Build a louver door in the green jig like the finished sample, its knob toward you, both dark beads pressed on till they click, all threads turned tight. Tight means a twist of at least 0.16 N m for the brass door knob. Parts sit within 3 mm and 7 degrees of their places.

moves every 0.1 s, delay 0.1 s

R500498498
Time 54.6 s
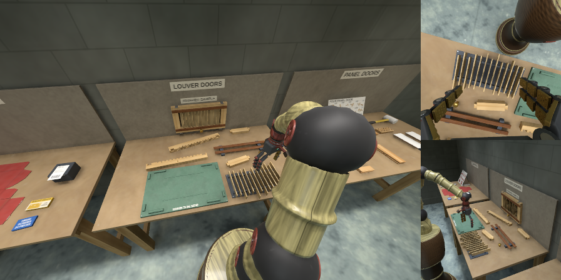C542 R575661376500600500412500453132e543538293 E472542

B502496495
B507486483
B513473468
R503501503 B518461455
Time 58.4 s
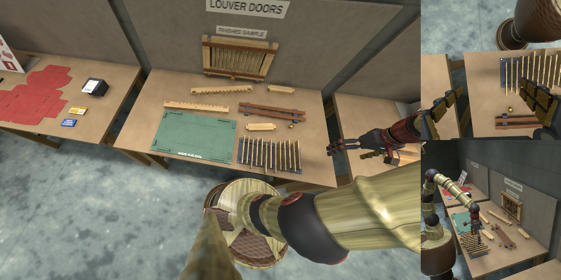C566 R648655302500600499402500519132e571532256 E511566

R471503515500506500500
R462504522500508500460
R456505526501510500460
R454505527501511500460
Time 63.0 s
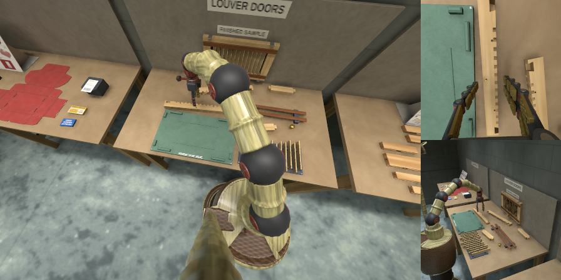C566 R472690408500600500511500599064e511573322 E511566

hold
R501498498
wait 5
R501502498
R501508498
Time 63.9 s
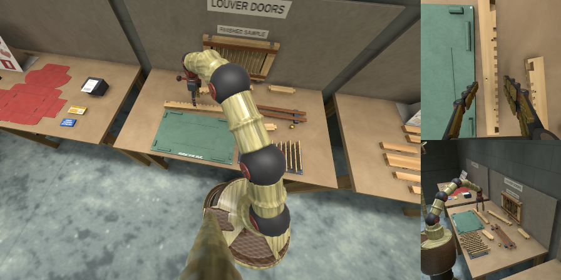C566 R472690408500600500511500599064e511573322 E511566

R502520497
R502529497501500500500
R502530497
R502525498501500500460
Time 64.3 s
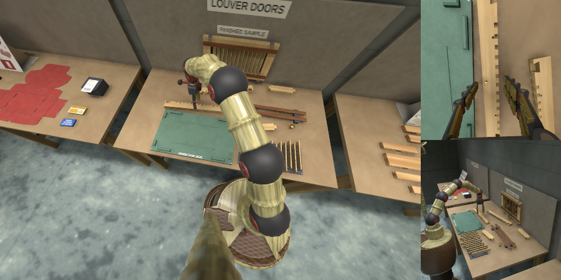C566 R472699408501600500511500599064e510577324 E511566

R502515499500500500460
R501507498500500500460
R501501498
R501499498
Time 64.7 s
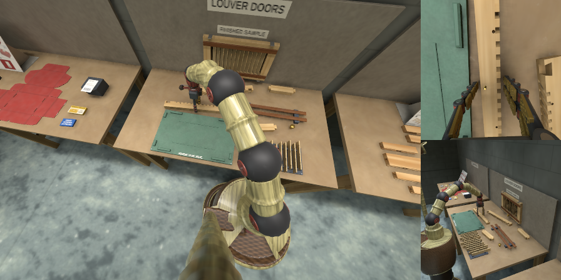C566 R472707407501600500511500599064e509581326 E511566

R501498499500500501460
R501498499500500501460
R501499499500500500490
R501499499500500500490
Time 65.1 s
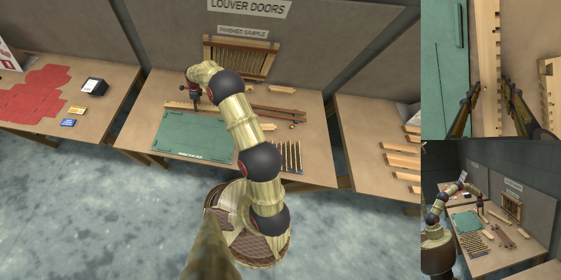C566 R472707407500600500511500599047e509581326 E511566

R501499499501500500490
hold
hold
hold
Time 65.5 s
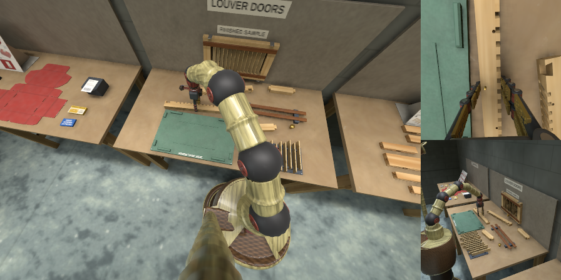C566 R472707408500600500511500599047e509581326 E511566

hold
R501495499
R501490499
R500477498500500500500
R500465495
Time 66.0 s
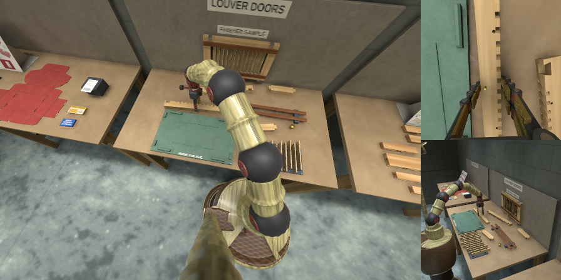C566 R473705407500600500511500599047e510580325 E511566

R499459484
R499465470500501500500
R498478457
R497491449500501501500
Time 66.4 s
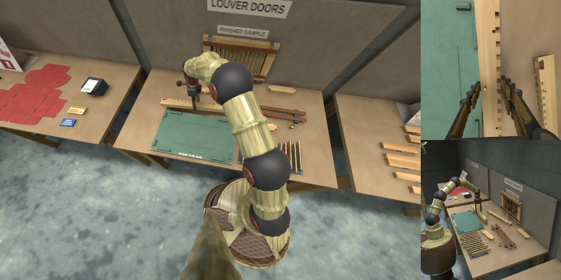C566 R472691398500600501512499599047e511569317 E511566

R497498446499501501500
R497498445499502500500
R497497445499502500500
R497497445
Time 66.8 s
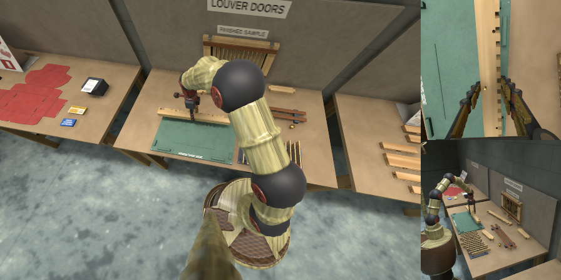C566 R470691376499600501514499599047e512557304 E511566

R497497445499501501500
R497497445
R497497445499501501500
R497497446
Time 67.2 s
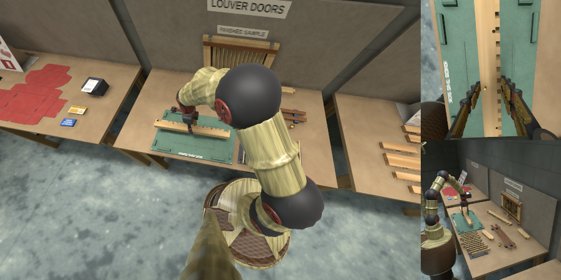C566 R469691352498600502516499599047e514549291 E511566

R497498447499501500500
R497500451499501500500
R499507464499501500500
R500513479
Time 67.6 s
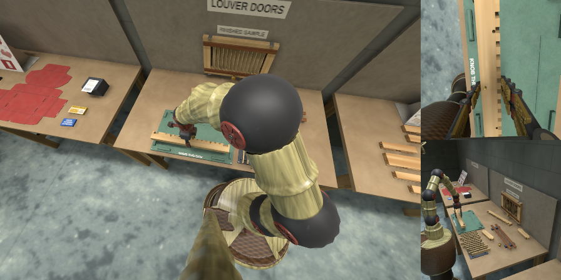C566 R468692331497600502518499598047e515543279 E511566

R500512491
R500507497
R500500499500500501500
hold
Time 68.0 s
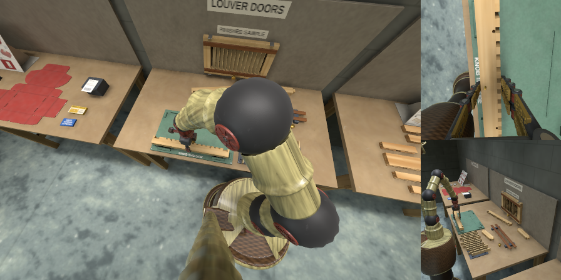C566 R467697327497600501518500598047e513545279 E511566

hold
R501498499
hold
hold
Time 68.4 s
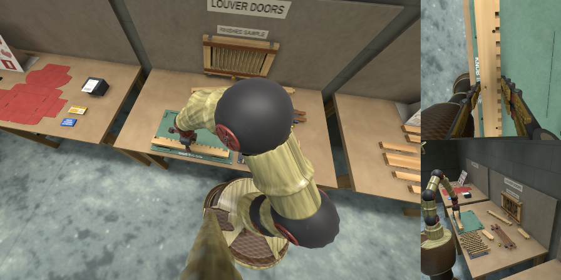C566 R467697328497600501518500598047e513545279 E511566

hold
R501497499
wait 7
R501497498
hold
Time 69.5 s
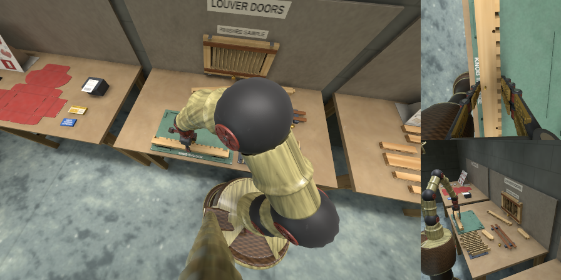C566 R467697328497600501518500598047e513545279 E511566

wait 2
R502497499
R503498499
R502500499
R502502499
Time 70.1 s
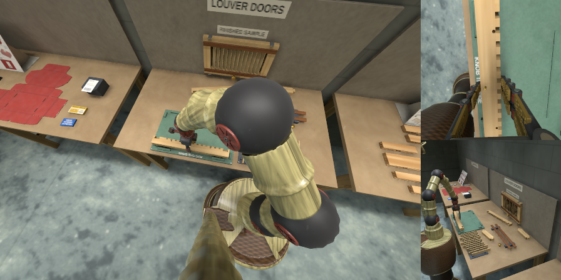C566 R468697328497600501518500598047e514545279 E511566

R502504499
R502504499
R503502498500500500500
R504500498
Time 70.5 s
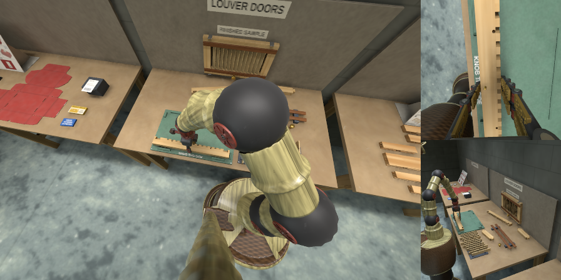C566 R468700328497600501518500598047e513546280 E511566

R503500498500500499500
R502500499499500498500
R501501498499500497500
R500500498
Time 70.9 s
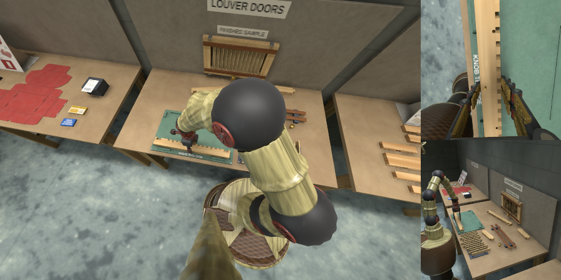C566 R469701328498600500518500598047e512547281 E511566

R500500497
R500499497
R501501498
R501502498
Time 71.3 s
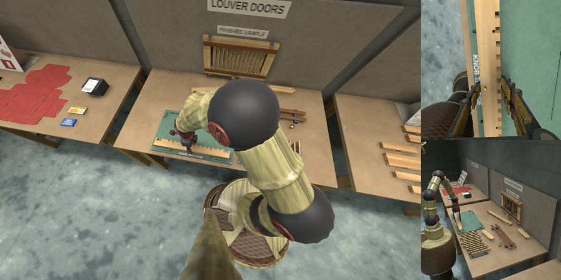C566 R469702327500600500518500598047e511548282 E511566

R501501498
hold
R501498498500500500500
hold
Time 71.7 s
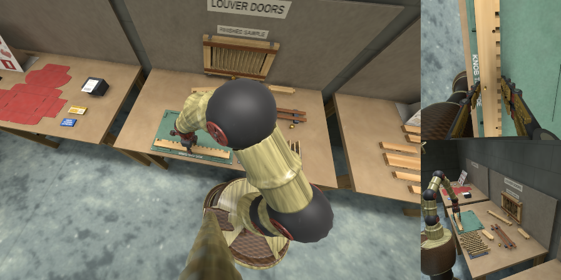C566 R469703327500600500518500598047e510548282 E511566

hold
R501498498500500500517
hold
hold
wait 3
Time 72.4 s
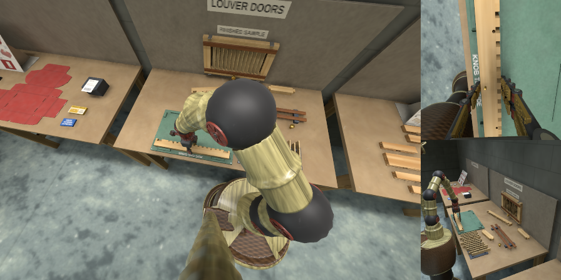C566 R469704327500600500518500598049e510548282 E511566

hold
hold
hold
hold
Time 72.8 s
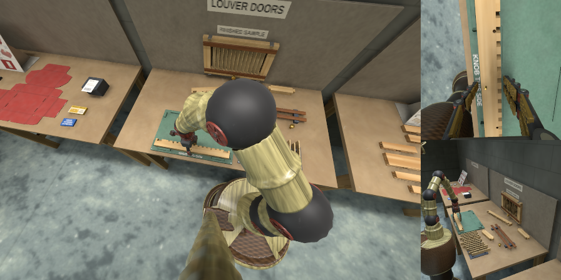C566 R469703327500600500518500598064e510548282 E511566

R500495499
R500489499
R501478500
R503468503
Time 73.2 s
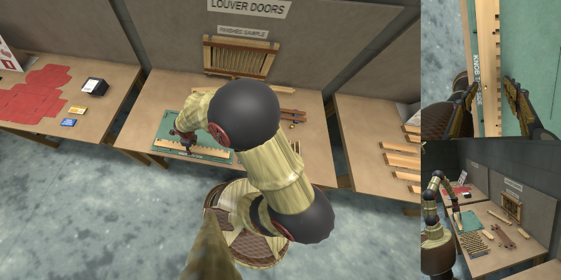C566 R469701327500600500518500598064e511547281 E511566

R509468517500499500500
R515475533500498500500
R520486545499497500500
R522493550500497500500
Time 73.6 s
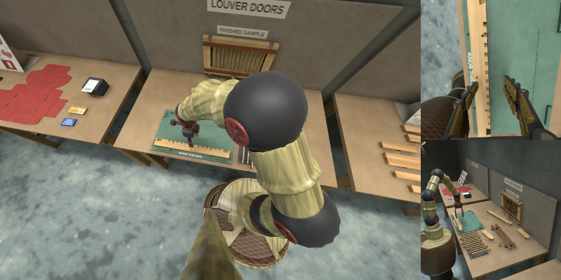C566 R473689338500600500516500599064e516543281 E511566

R523496550500497499500
R522494549501497499500
R522494549501497500500
R523495549501497500500
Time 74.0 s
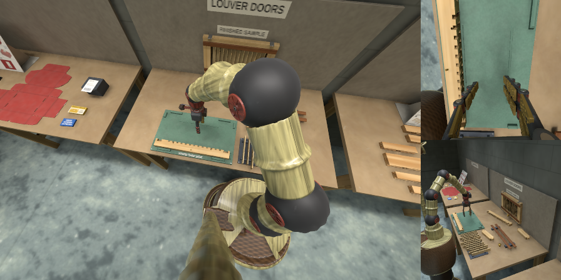C566 R482687359500600499512501599064e519546290 E511566

R523496550501497499500
R522496549502497499500
R522495550502497500500
R523495549501497500500
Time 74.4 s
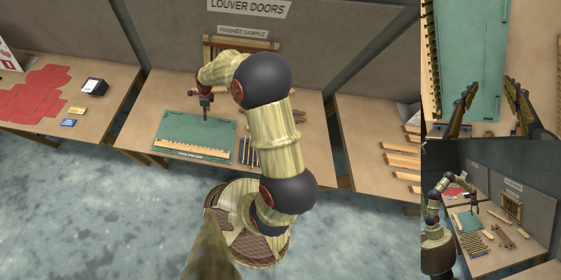C566 R491686381500600499507501600064e522552302 E511566

R523495549
R522496549501497499500
R521495549
R522495549501497500500
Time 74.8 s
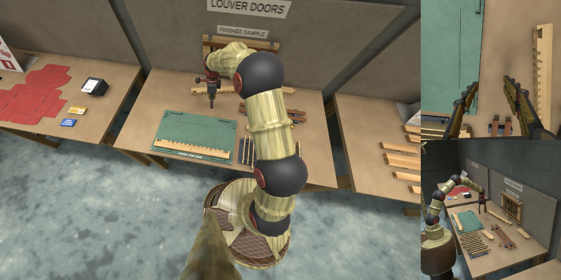C566 R500685403501600499503501600064e525560315 E511566

R522495549502497500500
R522495549502497500500
R522495548501497500500
R522496548501497500500
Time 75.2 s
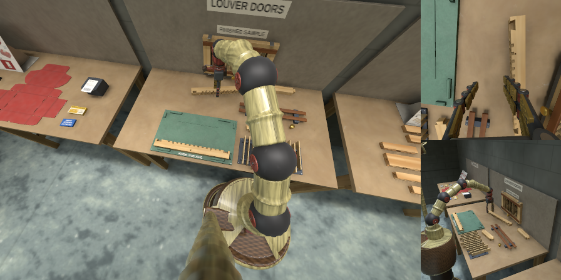C566 R509683425500600499499501600064e529572328 E511566

R521497546501497500500
R519499542501498500500
R514508530
R509517516502499500500
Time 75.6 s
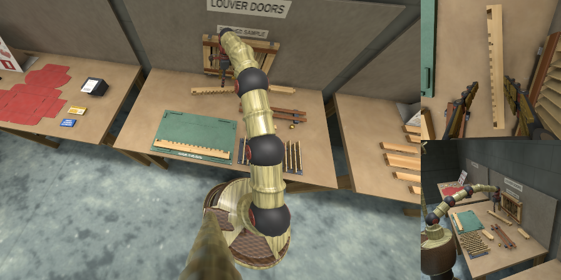C566 R518683445500600499495501600064e532592341 E511566

R504515505
R501507500
R500501498
hold
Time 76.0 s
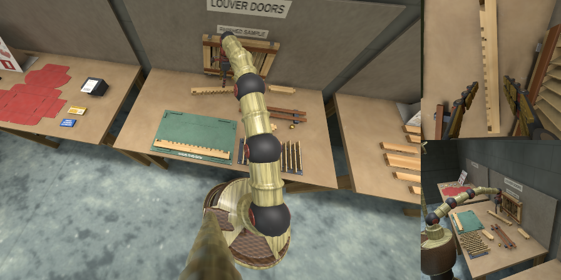C566 R519689448500600500494500600064e533600344 E511566

hold
R501499498
hold
hold
R501498497
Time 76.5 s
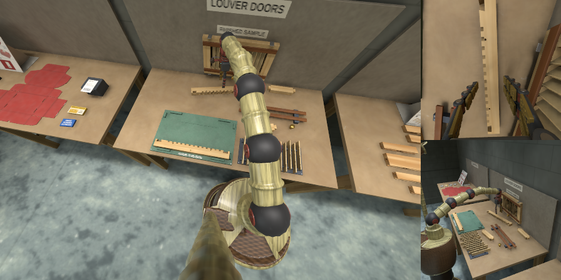C566 R519690448500600500494500600064e533600345 E511566

hold
R501498497
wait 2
R501503497
R501509497
R500520498
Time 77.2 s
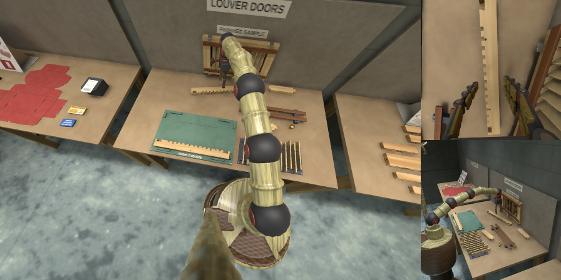C566 R519691448500600500494500600064e533600345 E511566

R500529499
R500531498
R501525498500500500460
R501515498500500500460
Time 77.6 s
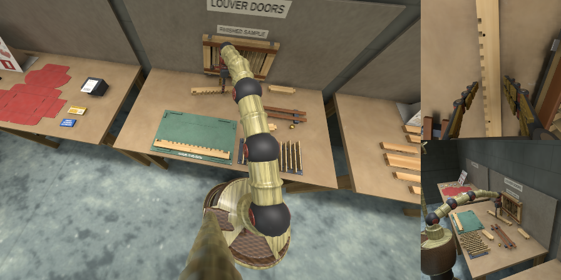C566 R519704448500600499494501600064e533607346 E511566

R501507498501500500460
R501501497
R501499497
R501498498500500500460
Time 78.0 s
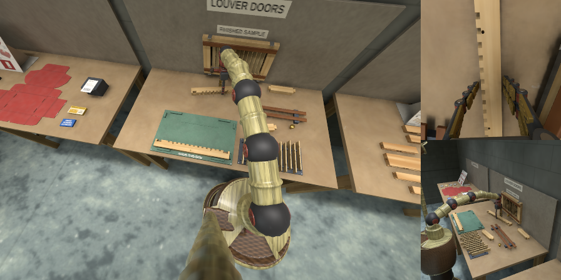C566 R519707448501600500494500600058e533609347 E511566

R501498498500500500460
R501499497500500500460
R501499497500500500490
R501499497500500500490
